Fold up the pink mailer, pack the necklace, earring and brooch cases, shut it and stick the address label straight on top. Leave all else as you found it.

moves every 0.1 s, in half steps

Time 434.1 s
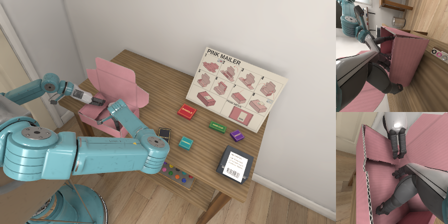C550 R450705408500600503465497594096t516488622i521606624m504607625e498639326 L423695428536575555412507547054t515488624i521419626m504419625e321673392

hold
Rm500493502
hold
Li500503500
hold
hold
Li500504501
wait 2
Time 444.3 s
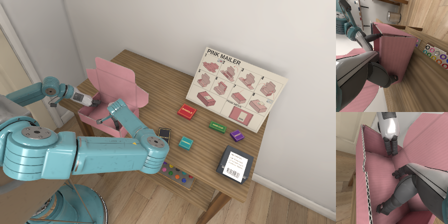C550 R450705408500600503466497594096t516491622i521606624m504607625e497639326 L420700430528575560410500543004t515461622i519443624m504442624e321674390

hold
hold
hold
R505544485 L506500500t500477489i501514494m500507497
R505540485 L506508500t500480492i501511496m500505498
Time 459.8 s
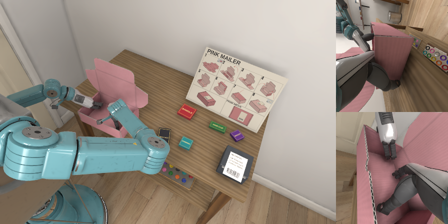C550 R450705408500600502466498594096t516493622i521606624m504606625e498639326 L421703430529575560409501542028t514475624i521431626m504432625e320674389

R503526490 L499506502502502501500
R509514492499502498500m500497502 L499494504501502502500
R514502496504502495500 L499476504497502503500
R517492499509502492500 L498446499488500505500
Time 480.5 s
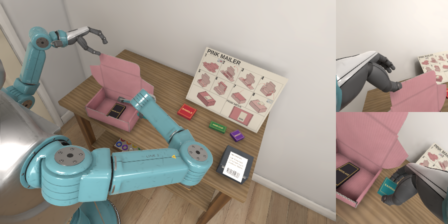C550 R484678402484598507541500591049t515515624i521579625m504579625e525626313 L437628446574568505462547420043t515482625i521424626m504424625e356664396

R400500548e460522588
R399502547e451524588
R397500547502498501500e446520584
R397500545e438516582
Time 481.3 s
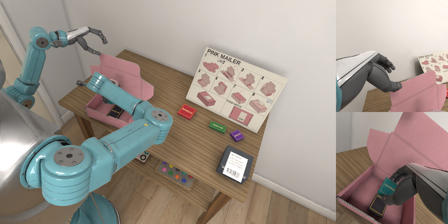C550 R442679422484599506537500593049t516515624i521579625m504579625e500633348 L437628446574568505462547420043t515482625i521424626m504424625e356664396

R423522536502498501500
R447548524
R473572513
R491586504
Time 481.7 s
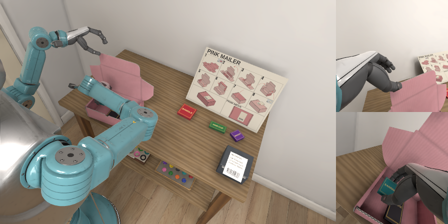C550 R432690426484598506536500593049t516515624i521579625m504579625e488638353 L437628446574568505462547420043t515482625i521424626m504424625e356664396

R498586499e481534488
R500570500e486524492
R500548500500500500500t500512498i500492499m500496499
R500524500t500504500i500497500m500499500
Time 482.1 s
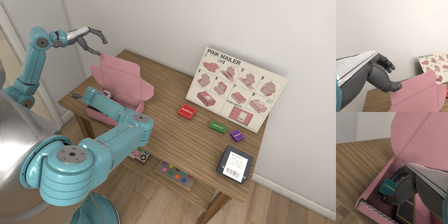C550 R432703426484599506536500593050t516514624i521579625m504579625e485644351 L437628446574568505462547420043t515482625i521424626m504424625e356664396

R500508500t500499500i500501500m500501500
Rt500499500m500501500
Rt500499500i500502500m500502500
Rt500498500i500502500m500503500
Rt500495500i500506500m500506500
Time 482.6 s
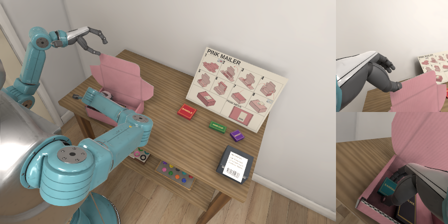C550 R432704426484598506536500593055t516511624i521581625m504582625e484644351 L437628446574568505462547420043t515482625i521424626m504424625e356664396

Rt500493500i500507500m500506500
Rt499495500i500505500
hold
hold
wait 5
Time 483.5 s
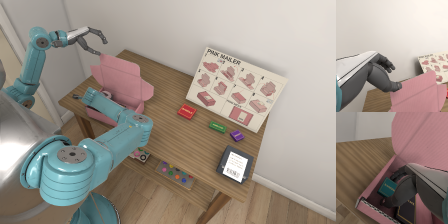C550 R432704426484598506536500593066t515506624i521587625m504587625e484644351 L437628446574568505462547420043t515482625i521424626m504424625e356664396

R500456500
R500410500
R502390501e522450517
R507400496t500498500i500503500m500503500e523450515
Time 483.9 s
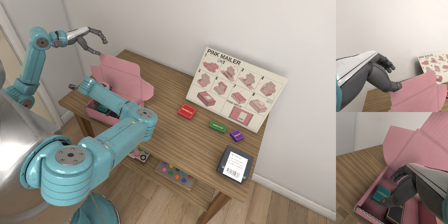C550 R432686426484598507536500593066t515506624i521587625m504587625e488638353 L437628446574567505462547420043t515482625i521424626m504424625e356664396

R542434479498506499500t500496500i500505500m500505500e544468492
R580474461497512497500t500496500e564488467
R600492450497514497500e575494449
R603494449497514497500e573492442
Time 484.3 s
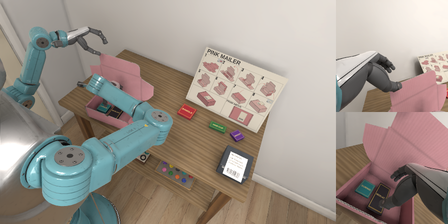C550 R449680418486599507544500590075t515502624i521592626m504592625e500634348 L437628446574568505462547420043t515482625i521424626m504424625e356664396

R602494451497516497500e568490439
R602494451497516497500e565488436
R602496451497514497500e560486432
R602496451497514497500e556484429
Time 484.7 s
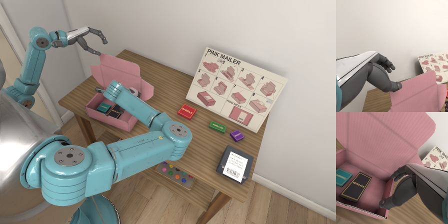C550 R470679407489599506553501585075t515502624i521592625m504592625e514631334 L437628446574567505462547420043t515482625i521424626m504424625e356664396

R601494453497514497500e551480427
R603494455497516497500e544480428
R604496460497516497500e537478430
R605500462497514497500e531478430
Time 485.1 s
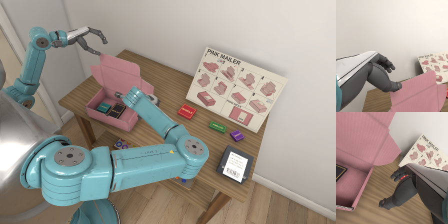C550 R492678398491599505563501578075t515502624i521592625m504592625e523627318 L437628446574567505462547420043t515482625i521424626m504424625e356664396

R608500467497514497500e525478435
R610500468497516497500e522476440
R610500472497516497500
R610500472497514497500
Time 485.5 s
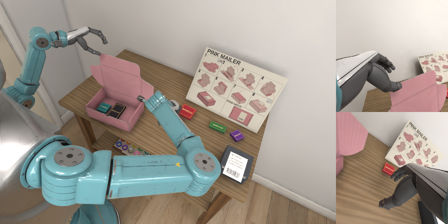C550 R516678392494600504571502571075t515502624i521592625m504592625e528622305 L437628446574568505462547420043t515482625i521424626m504424625e356664396

R610500474497514497500
R610502472497514497500
R610502472499514498500
R610502472499516496500
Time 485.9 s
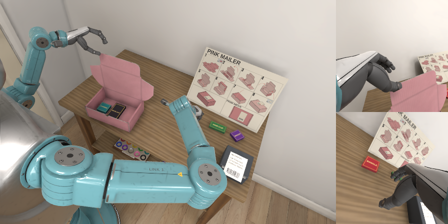C550 R539678386495600503578502563075t515502624i521592625m504592625e530620297 L437628446574568505462547420043t515482625i521424626m504424625e356664396

R608502473497516495500
R610500474497516495500e502488492
R610500474499514498500e502488499
R610500472499514498500
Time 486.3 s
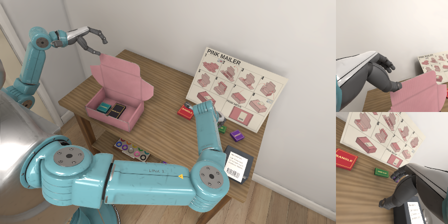C550 R563678380498600501584501554075t515502624i521592625m504592625e530618294 L437628446574568505462547420043t515482625i521424626m504424625e356664396

R610500472497514497500
R610500474497512495500
R608496473499508496500
R602494474
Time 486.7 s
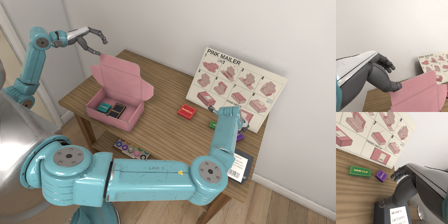C550 R586678374500600500588500548075t515502624i521592625m504592625e530618298 L437628446574568505462547420043t515482625i521424626m504424625e356664396

R565494484
hold
hold
R501500498500502500500
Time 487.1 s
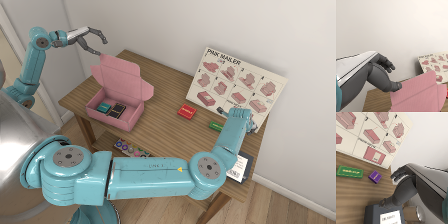C550 R591677373500600500588500548075t515502624i521592625m504592625e530618301 L437628446574568505462547420043t515482625i521424626m504424625e356664396

R501500498
hold
B501500500
B510500500
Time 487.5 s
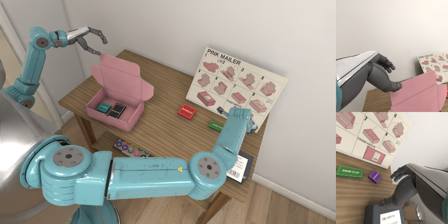C550 R592677373500600500588500547075t515502624i521592625m504592625e530618301 L437628446574567505462547420043t515482625i521424626m504424625e356664396

B525500500
B539500499
B545500499
B542500499
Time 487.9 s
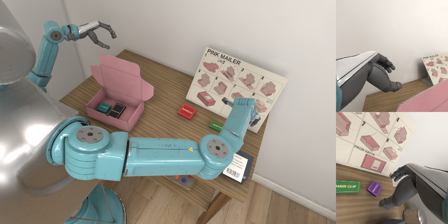C550 R600677388500600500588500547075t515502624i521592625m504592625e537618314 L445628461574568505462547420043t515482625i521424626m504424625e363664409

R499498498 B531500500
B514500500
hold
hold
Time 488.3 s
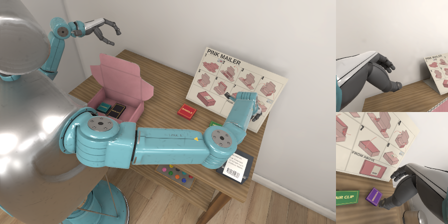C550 R602677392500600500588500547075t515502624i521592625m504592625e541618321 L448628466574568505462547420043t515482625i521424626m504424625e368664417

hold
hold
hold
hold
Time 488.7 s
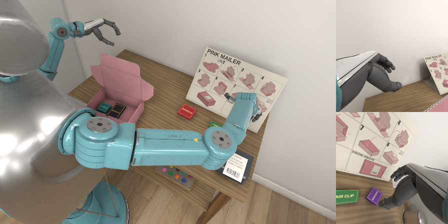C550 R602677392500600500588500547075t515502624i521592625m504592625e540618321 L448628466574568505462547420043t515482625i521424626m504424625e367664416

R500536500
R500572500
R498588499
R499582498
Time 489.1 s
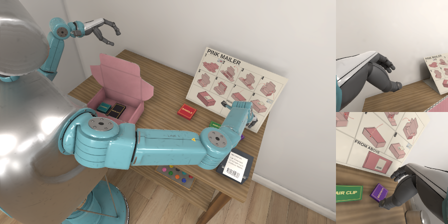C550 R602691392500600500588500547075t515502624i521592625m504592625e539623323 L448628466574568505462547420043t515482625i521424626m504424625e367664416

R498574499
R500564500t500503500i500498500m500497500
R502548501t500508500i500492500m500492500
R500534500t500512500i500488500m500488500
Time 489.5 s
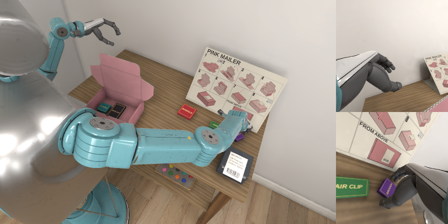C550 R602703392500600500588500547066t515506625i521587626m504587625e536630329 L448628466574568505462547420043t515482625i521424626m504424625e367664416

R500518500t500511500i500488500m500488500
Rt500511500i500488500m500488500
R500500500500498500500t500499500i500499500m500499500
Rt500505499i500498499m500500499
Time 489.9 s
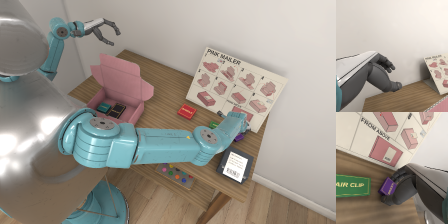C550 R602705392500600500588500547051t515513625i521578626m504578626e535631330 L448628466574568505462547420043t515482625i521424626m504424625e367664416

Rt501512498i500495499m500499499
Rt501515498i500491499m500496499
Rm500495499
Rt500514498i499488498m500492499
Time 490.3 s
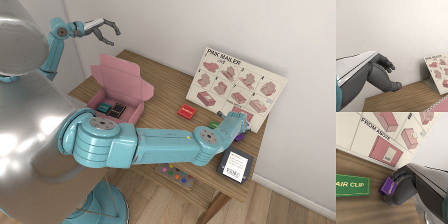C550 R602705392500600500588500548047t516516624i521578625m504578625e535631330 L448628466574568505462547420043t515482625i521424626m504424625e367664416

Rt500515498
hold
hold
R500464500
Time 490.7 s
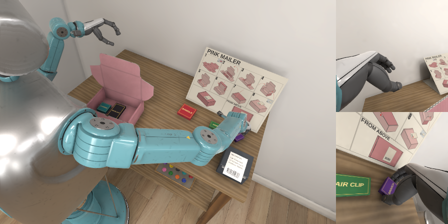C550 R602704392500600500588500548046t515516624i521576625m504577625e535631330 L448628466574568505462547420043t515482625i521424626m504424625e367664416

R500428500
R500410500
R500412500e517454472
R500414500
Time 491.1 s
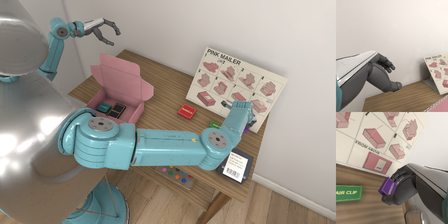C550 R602686392500600500588500547046t515515624i521576625m504577625e539623323 L448628466574567505462547420043t515482625i521424626m504424625e367664416

R500420500
R500448500
R500480500500500500500
hold
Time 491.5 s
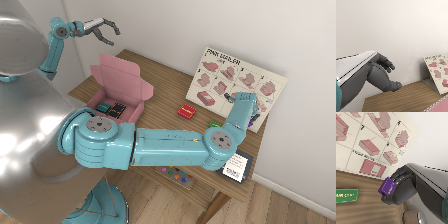C550 R602677392500600500588500547046t515515624i521576625m504577625e540618320 L448628466574568505462547420043t515482625i521424626m504424625e367664416

hold
B498500500
B490500500
B476500500
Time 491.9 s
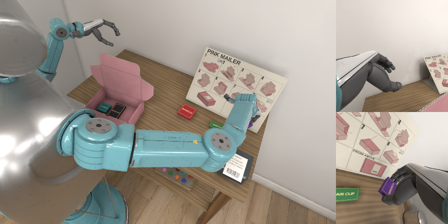C550 R601678390500600500588500547046t515515624i521576625m504577625e540618319 L447628464573568505462546420043t515482625i521424626m504424625e367664415

B462500501
B455500501
B458500500
B470500500
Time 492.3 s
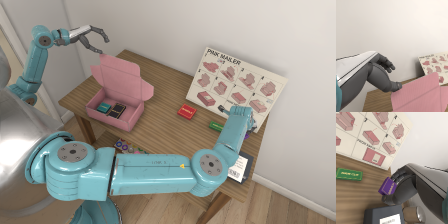C550 R592677373500600500588500547046t515515624i521576625m504577625e531618303 L437627447574567505462547420043t515482625i521424626m504424625e358664399

B487500500
hold
hold
hold
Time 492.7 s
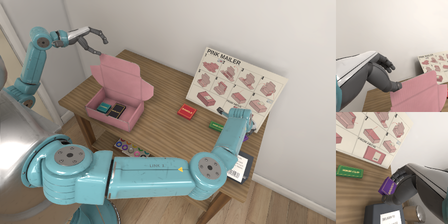C550 R592677373500600500588500548046t515515624i521576625m504577625e530618300 L437628446574568505462547420043t515482625i521424626m504424625e357664396

hold
hold
hold
R462506510500494500500
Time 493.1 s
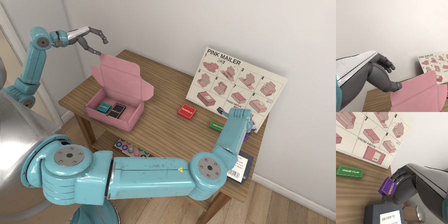C550 R591677373500600500588500548046t515515624i521576625m504577625e530618301 L437628446574568505462547420043t515482625i521424626m504424625e357664396

R422508519500488500500
R401506523500484500500
R397502526500484500500
R395500525499484502500
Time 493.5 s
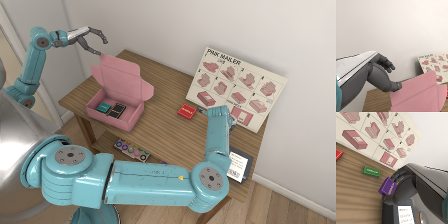C550 R570678378501600500582499557046t515515624i521576625m504577625e530618294 L437628446574568505462547420043t515482625i521424626m504424625e357664396

R394500527499484502500
R395500525499484502500e500498500
R394500527499484502500
R395498525500484500500
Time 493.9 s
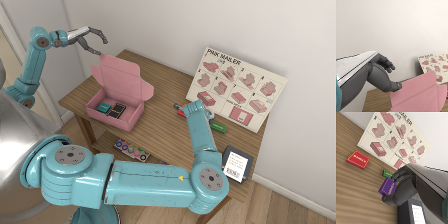C550 R548678383500600500575500567046t515515624i521576625m504577625e530619294 L437628446574568505462547420043t515482625i521424626m504424625e357664396

R395500525500482500500
R394500527499482502500
R394498527499484502500
R394498527500484500500e495510540
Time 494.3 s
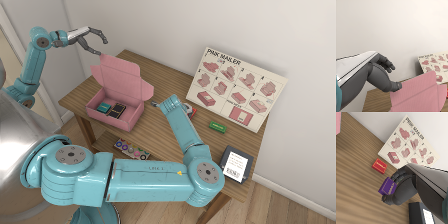C550 R525678389500600500566500575046t515515624i521576625m504577625e529622298 L437628446574568505462547420043t515482625i521424626m504424625e357664396

R396500528500484500500
R396500528499484502500
R395500525499482502500
R396500528500482500500
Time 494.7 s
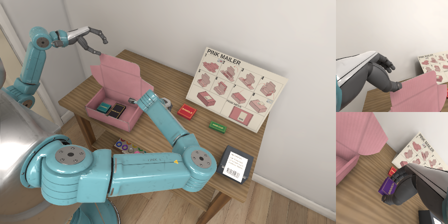C550 R503678394500600500556500583046t515515624i521576625m504577625e527625309 L437628446574568505462547420043t515482625i521424626m504424625e357664396

R397500532500484500500e478516569
R399502539499484502500
R402500544500484500500
R404502549500482500500
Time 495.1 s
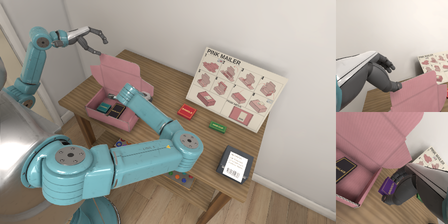C550 R481678403500600500546500589046t515515624i521576625m504577625e521629324 L437628446574568505462547420043t515482625i521424626m504424625e357664396

R410504553500484500500
R421516550500486500500e454512564
R436532542500488500500e459514548
R459556526502492501500e468524524
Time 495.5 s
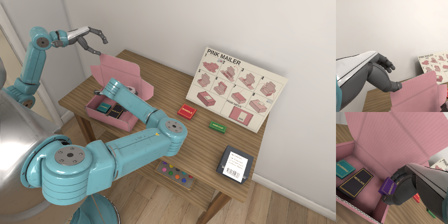C550 R466683413500600500537500593046t515515624i521576625m504577625e511633338 L437628446574568505462547420043t515482625i521424626m504424625e357664396

R480576511
R493584504
R498584499
R501566498500498500500
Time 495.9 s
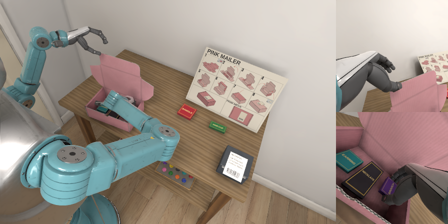C550 R464700413500600500536500593046t515515624i521576625m504577625e506641337 L437628446574568505462547420043t515482625i521424626m504424625e357664396

R501546498t501512498i500493499m500496499
R500522500500500500500t500504500i500498500m500498500
Rt500499500i500501500m500501500
Rt500499500i500501500
R500500500t500499500i500502500m500502500
